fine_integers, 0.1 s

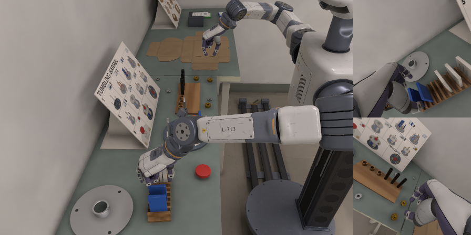R 441 -352 174, 1 0 -100, 100 0 1, 12, tips 15 28 124, 15 66 126, 7 43 74, -10 40 66, -21 39 59. L 595 367 135, 1 0 -100, -99 -12 -1, 43, tips 15 -7 125, 15 -87 125, 6 -43 74, -10 -40 66, -21 -39 60. Base. Camera 455 856 771, 11 -77 -63, -99 -10 -5
44120,-35157,17401,22138,22200,42,1152,1500,2804,12421,1538,6582,12553,667,4331,7421,-1020,4013,6592,-2119,3922,5908,59466,36685,13524,-23543,20801,-119,4305,1543,-700,12454,1515,-8669,12529,620,-4340,7442,-974,-4008,6625,-2144,-3915,5978,0,0,0

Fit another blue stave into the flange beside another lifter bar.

44109,-35150,17403,22110,22227,22,1126,1506,2768,12421,1523,6511,12548,663,4331,7389,-1030,4069,6554,-2141,3988,5837,59521,36654,13144,-23508,20827,-111,4329,1536,-687,12452,1509,-8664,12530,621,-4371,7364,-981,-4017,6577,-2111,-3926,5917,-1,7,0
